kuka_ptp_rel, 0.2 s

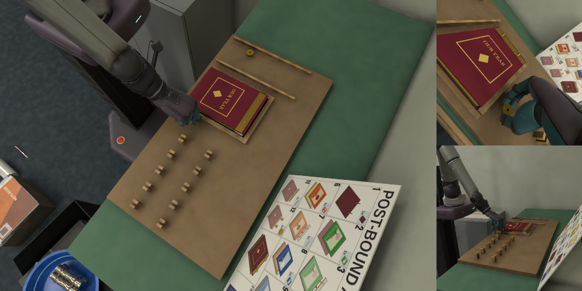R joints 52 35 32 132 -18 -12 -28, 428 -77 49, -1 -7 -100, 96 27 -3, 16, tips 15 32 124, 24 62 125, 6 64 125, -10 41 57, -22 41 52. Torso joints 717. Base. Camera 707 -290 702, -21 27 -94, 84 53 -4

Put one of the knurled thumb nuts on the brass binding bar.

PTP_REL {A1 -13.12, A2 -5.86, A3 -9.91, A4 0.87, A5 5.69, A6 1.32, A7 -3.62}
GRIP(1.2)
